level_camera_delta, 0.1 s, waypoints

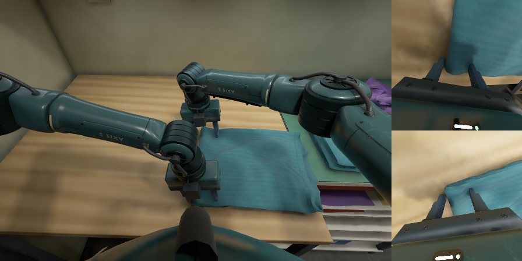R 35 459 429, 21 98 -1, 97 -21 -11, 57. L 16 459 217, 21 98 -2, 97 -21 -9, 57. Base. Head 0 46. Camera 1279, 0 72 70, 100 0 0

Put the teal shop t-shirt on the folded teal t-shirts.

R500502500500500500501 L500502500500500499499 B500500500 E500501
